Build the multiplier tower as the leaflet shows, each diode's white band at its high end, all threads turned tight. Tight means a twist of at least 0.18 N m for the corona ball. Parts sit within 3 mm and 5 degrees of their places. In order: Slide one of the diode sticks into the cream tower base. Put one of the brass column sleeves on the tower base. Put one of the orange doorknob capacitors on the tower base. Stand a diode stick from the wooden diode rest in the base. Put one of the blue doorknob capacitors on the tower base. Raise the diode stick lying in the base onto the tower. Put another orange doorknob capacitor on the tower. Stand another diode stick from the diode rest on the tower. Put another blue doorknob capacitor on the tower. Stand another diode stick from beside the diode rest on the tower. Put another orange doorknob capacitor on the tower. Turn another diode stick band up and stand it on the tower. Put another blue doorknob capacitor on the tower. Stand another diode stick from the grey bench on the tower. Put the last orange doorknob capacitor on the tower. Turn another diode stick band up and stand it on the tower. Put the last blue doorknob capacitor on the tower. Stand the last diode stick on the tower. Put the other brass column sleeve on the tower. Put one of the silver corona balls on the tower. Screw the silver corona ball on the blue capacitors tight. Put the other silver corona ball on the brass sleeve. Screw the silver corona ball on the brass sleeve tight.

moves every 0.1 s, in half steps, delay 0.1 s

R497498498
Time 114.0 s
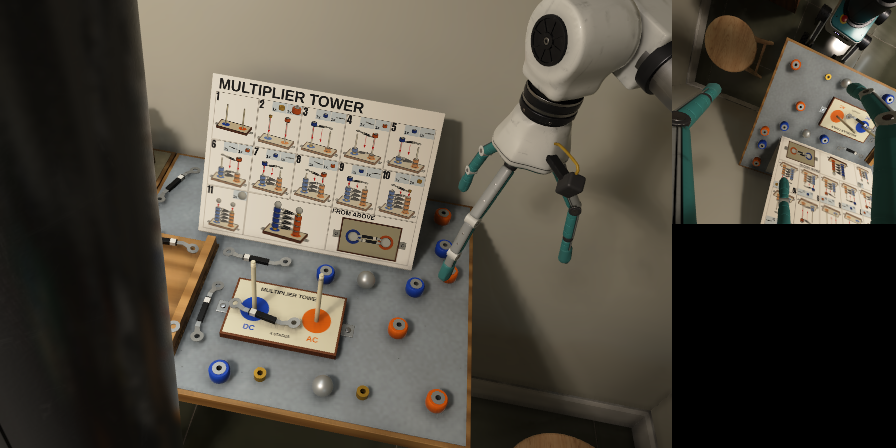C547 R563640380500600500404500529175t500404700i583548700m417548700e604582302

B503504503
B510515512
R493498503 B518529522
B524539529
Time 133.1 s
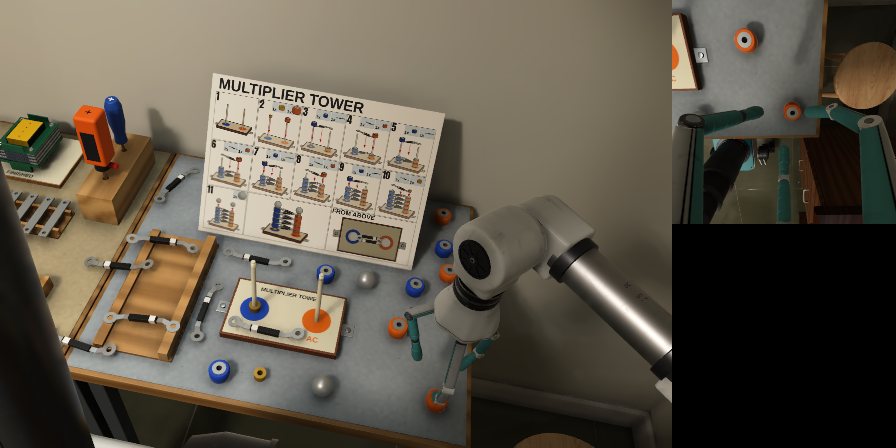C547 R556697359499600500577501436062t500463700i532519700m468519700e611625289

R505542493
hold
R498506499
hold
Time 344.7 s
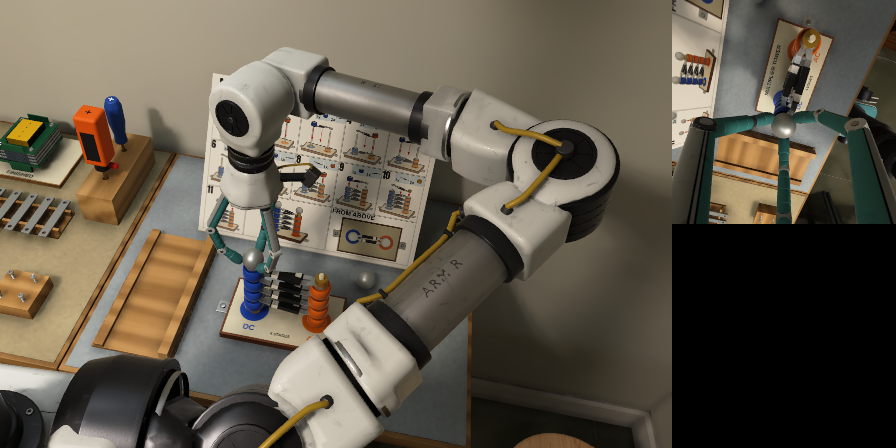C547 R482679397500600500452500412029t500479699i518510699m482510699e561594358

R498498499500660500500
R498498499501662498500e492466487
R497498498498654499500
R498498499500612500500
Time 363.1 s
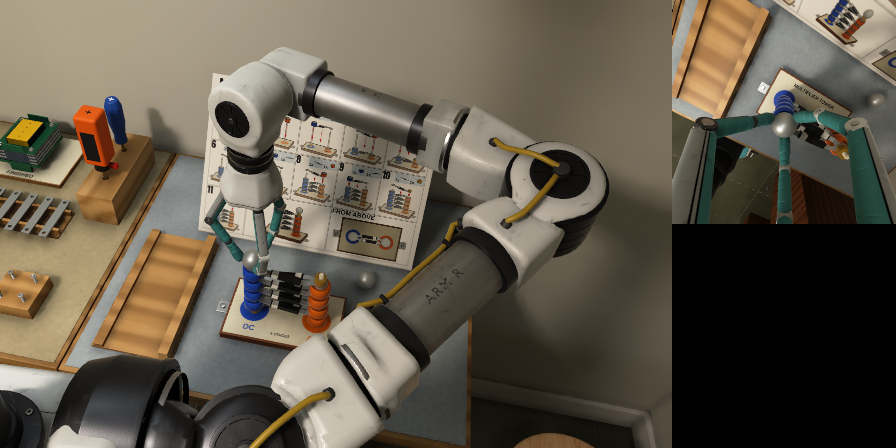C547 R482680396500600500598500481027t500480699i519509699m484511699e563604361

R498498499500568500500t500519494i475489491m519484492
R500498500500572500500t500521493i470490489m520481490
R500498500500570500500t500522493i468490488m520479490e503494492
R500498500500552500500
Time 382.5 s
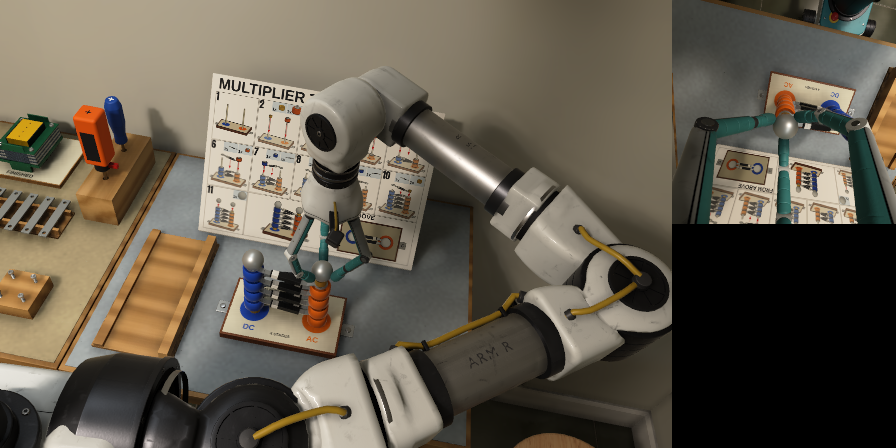C547 R510679392500600500412500547028t500481698i519510699m481510699e580617339

R497498498500508500500t500506499i489495497m511495497
R497498498500514500500t500502499i496498499m504498499
R497498498500518500500t500499500i501500500m499500500
R497498498500508500500t500499500i501501500m499501500
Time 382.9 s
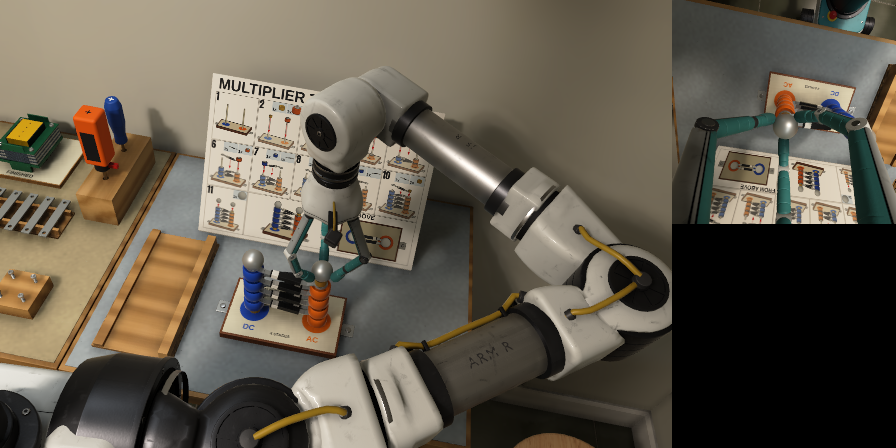C547 R510679392500600500413500550029t500481699i519510699m481510699e580617339

R497498498500462500500t500499500i501501500m499501500e502498494
R497498498500408500500t500498500i502502500m498501500
R497496498500368500500t500497500m498502500
R497496498500348500500t500497500m498501500
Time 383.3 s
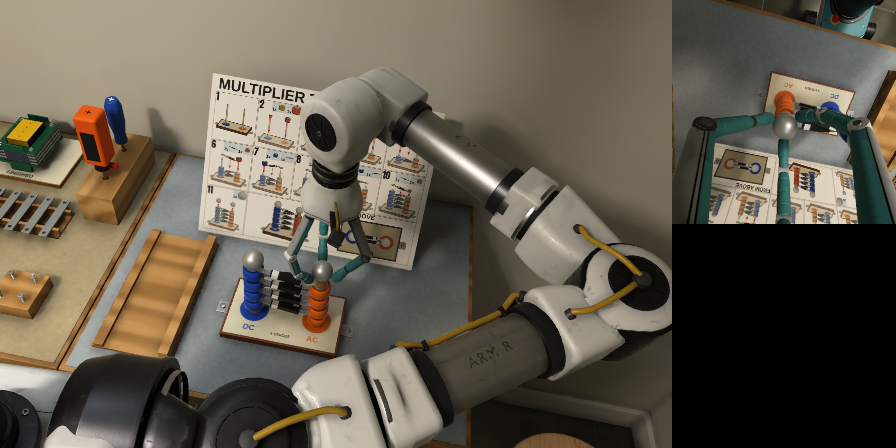C547 R510679392500600500407500537034t500479699i521511700m479512699e580617339

R498498499500342500500t500497500i501501500e503510495
R498498499500338500500
R498498499500338500500t500498501
R497498498500338500500m500501500e503506495
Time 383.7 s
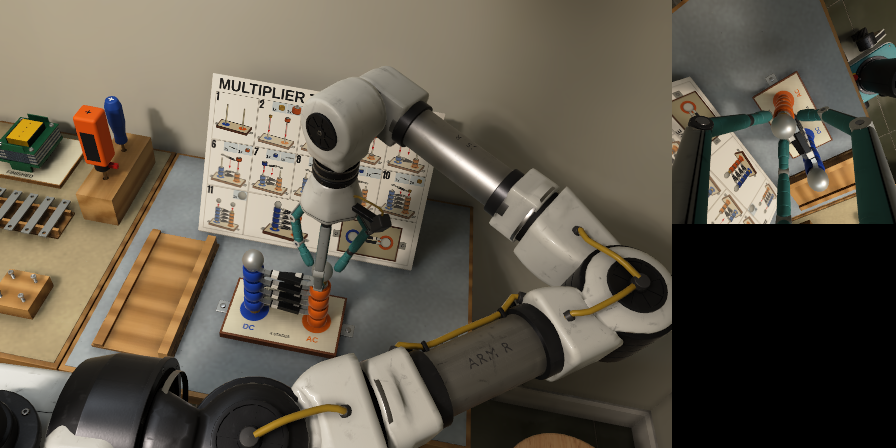C547 R510679392500600500411500455039t500475699i523513700m477513699e580618339

R498498499502338501500
R497496498502336501500
R497496498503336499500e502504494
R497498498501338498500
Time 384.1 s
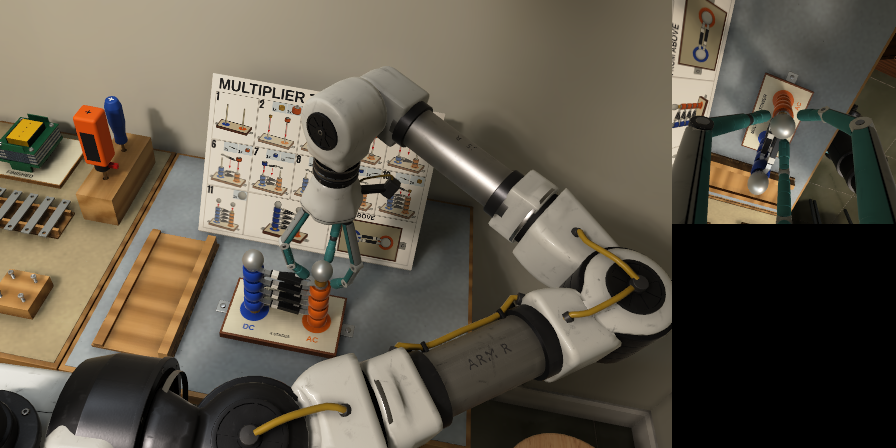C547 R510679392499600500480499402041t500473700i523513700m477514699e580619339

R497498498501338498500
R498498499500338500500
R498498499500338500500e503508495
R498498499500338500500
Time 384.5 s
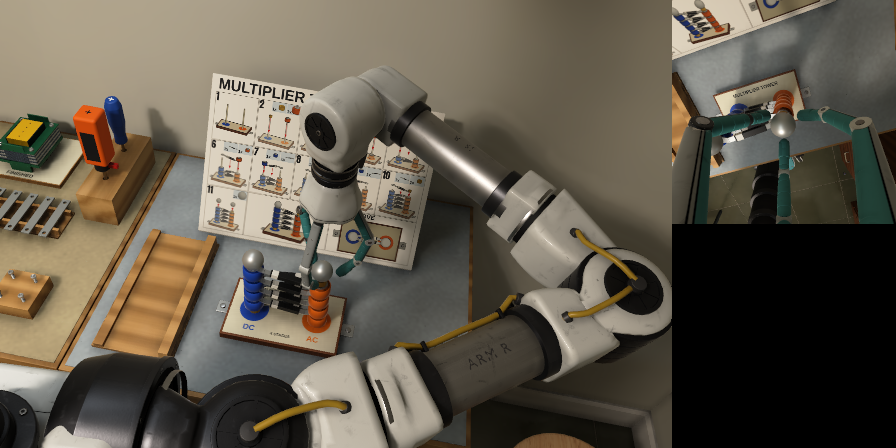C547 R510679392500600500564500423041t500473700i523513700m477514699e580620339

R497496498500336500500
R497496498500336500500e505506493
R497498498500338500500
R498498499500338500500
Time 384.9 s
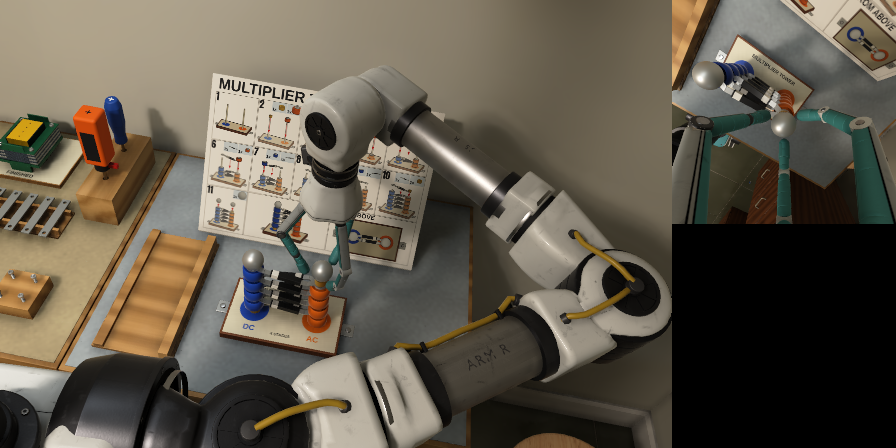C547 R510679392500600500600500502041t500473700i523513700m477514699e580621340

R498498499500338500500
R498498499500338500500e505508493
R497498498500338500500
R497498498500338500500
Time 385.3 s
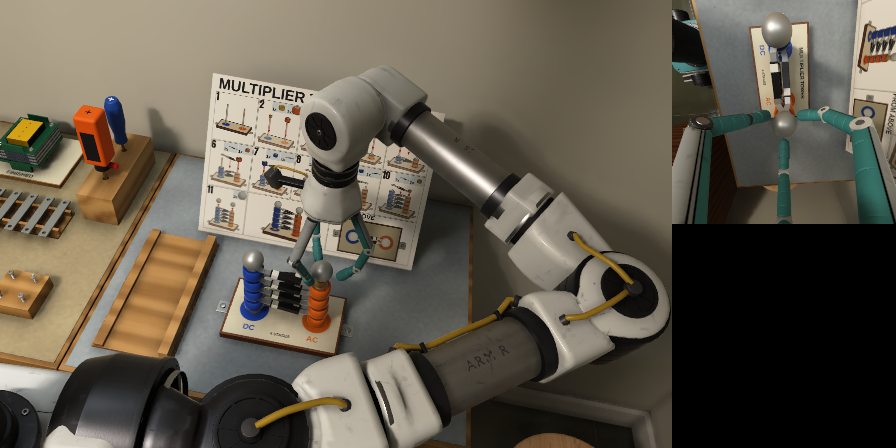C547 R510679392500600500561500579041t500473700i523513700m477514699e580622340

R497496498500336500500e502502494
R498498499500344500500
R498496499500386500500
hold
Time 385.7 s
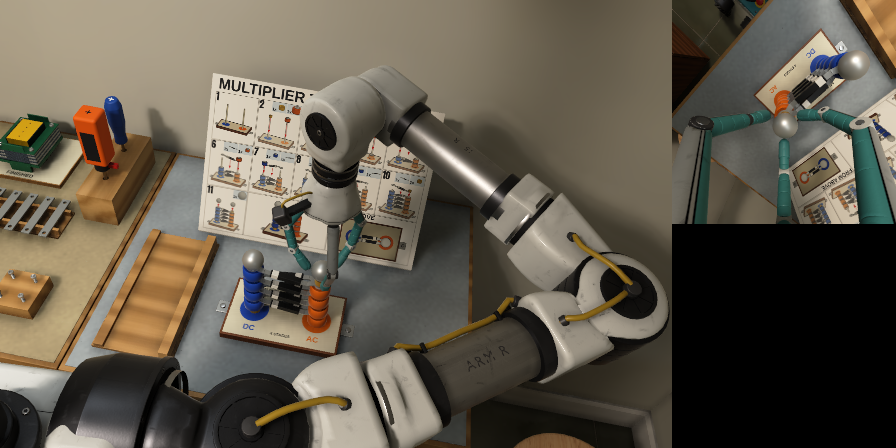C547 R510679392500600500476500597041t500473700i523513700m477514699e579622340

hold
hold
hold
hold
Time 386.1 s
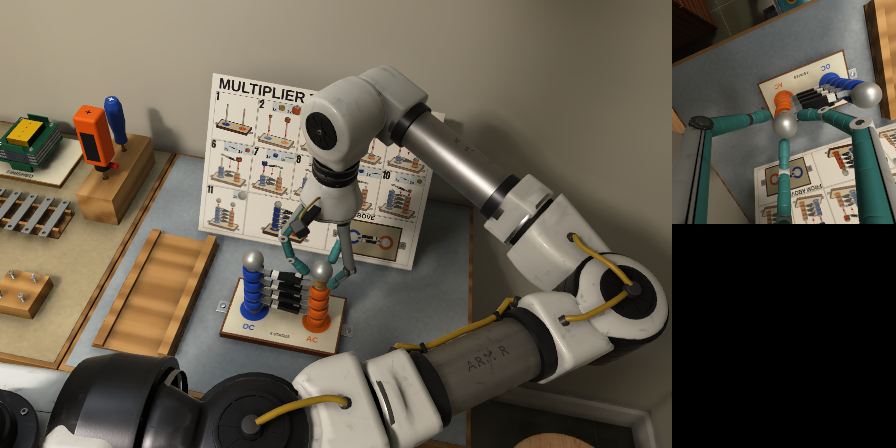C547 R510679392500600500451500587041t500473700i523513700m477514699e579623340

R497498498500496500500t500503500i497499500m502498500
Rt500505500i495498500m504497500
R497498498500494500500t500505500i495498500
R497496498500502500500t500504500i496498500m504498500
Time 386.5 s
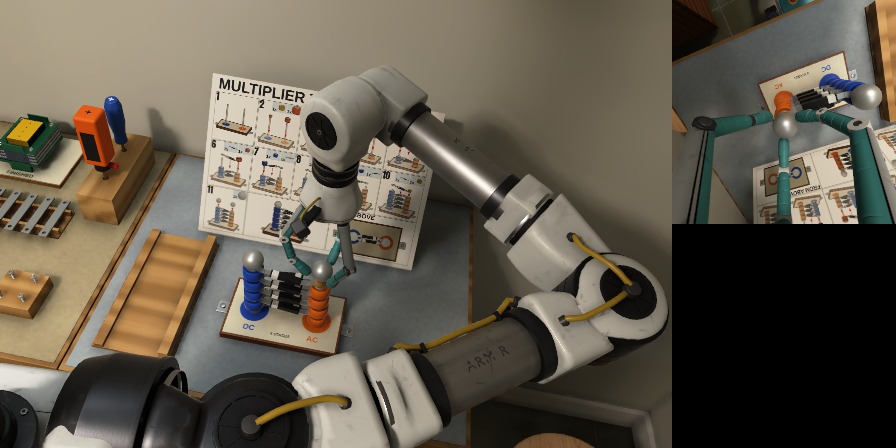C547 R510679392500600500449500586033t500477700i520512700m480512699e579623340

R497496498500544500500t500503499i495497499m504498499
R497496498500594500500t500507498i490494497m509495497
R497498498500632500500t500508497i487493495m512493496e503496492
R498498499501650498500i487495495
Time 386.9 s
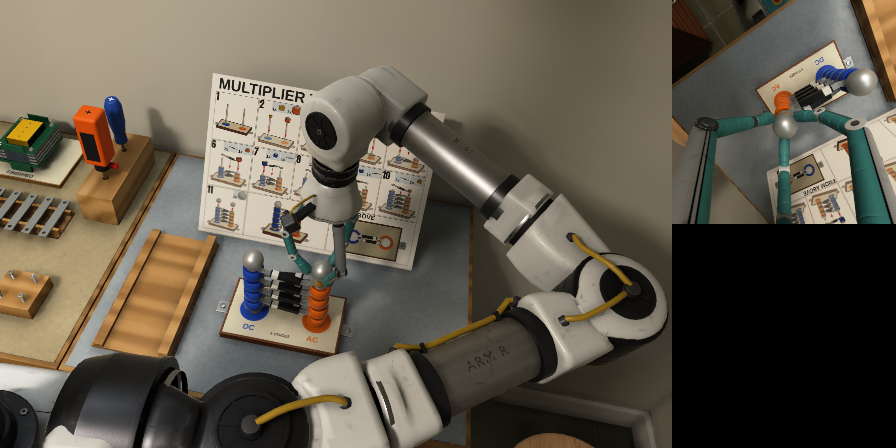C547 R510679392500600500475500597029t500480699i519510700m481511699e579623340

R498498499501656498500m511492496
R498498499500660500500t500507498i485496496e504496491
R498498499500660500500t500508498m511491496
R499498497500662500500
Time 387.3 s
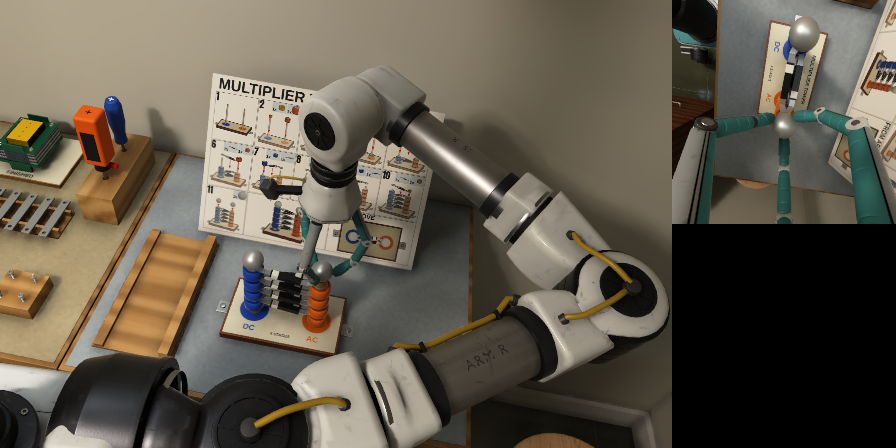C547 R509679392500600500557500582029t500480699i519509699m482511699e579622340

R499498497500662500500i484497495e505496489
R499498497500662500500
R499498497500660500500
R499498497500660500500e505496489
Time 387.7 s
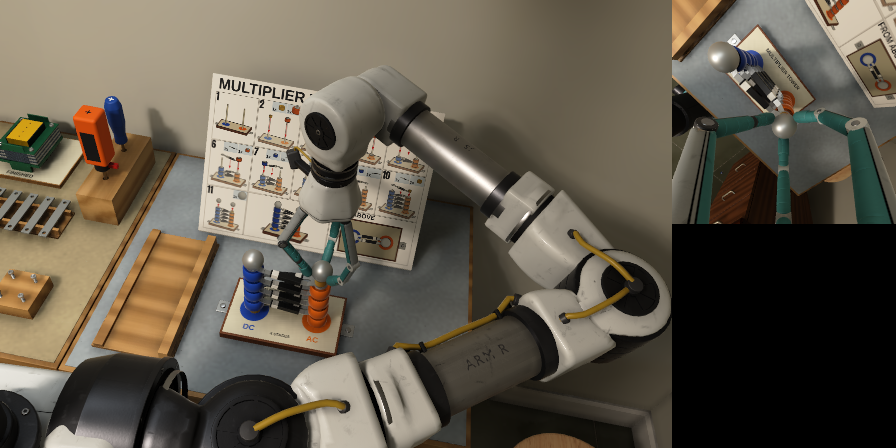C547 R509679392500600500600500508029t500480699i519510699m481510699e580621340

R501498496500660500500
R499498494498662499500
R499498494498662499500e502494494
R498498496498662499500
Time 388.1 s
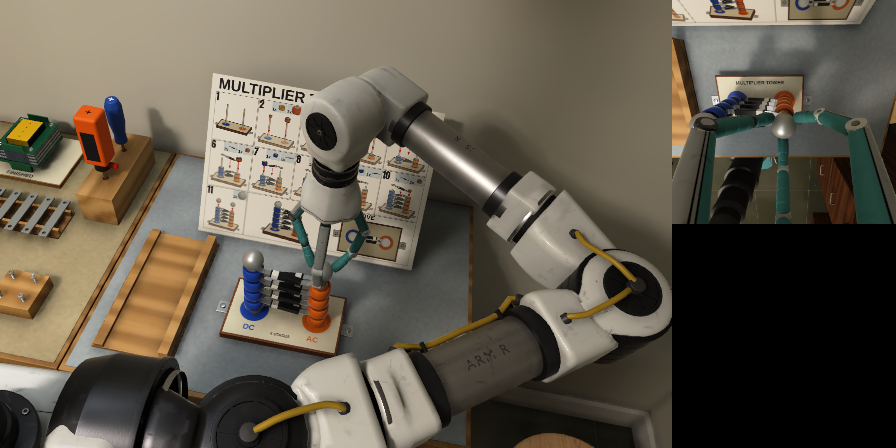C547 R510679392499600500569500428029t500480699i518510699m481509699e580620339

R498498496500660500500
R498498496500660500500
R498498496500662500500e504496491
R496498495500662500500t500509497i487497496m513494495
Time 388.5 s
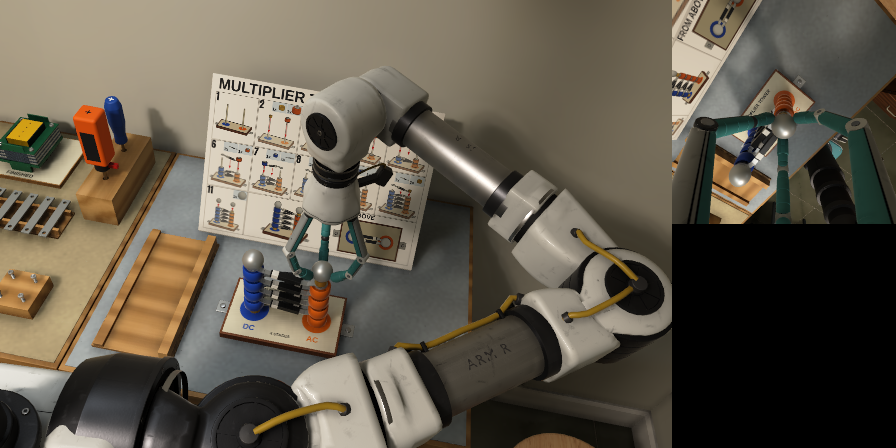C547 R510679392500600500488500401029t500480699i518510699m481509699e580619339

R495498497500662500500t500506498i491499498m509496497
R497498498500660500500t500507498i490498497m511495496e502492494
R497498498499660502500t500508498i488497497m512494496
R497496498499660502500i487497497m513493496
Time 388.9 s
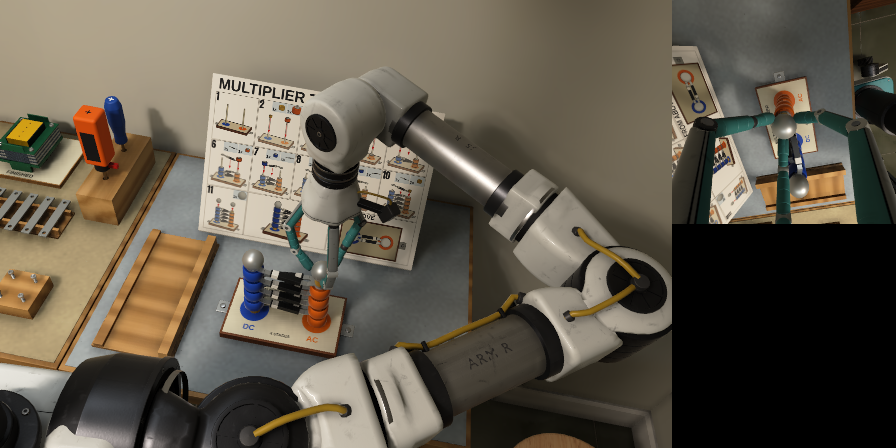C547 R510679392500600501415500447029t500480699i518510699m481510699e580618339

R497496498500662500500
R497498498498654499500t500505499i491499498m509495498e503496495
R497498498500612500500m509495497
R497498498500564500500
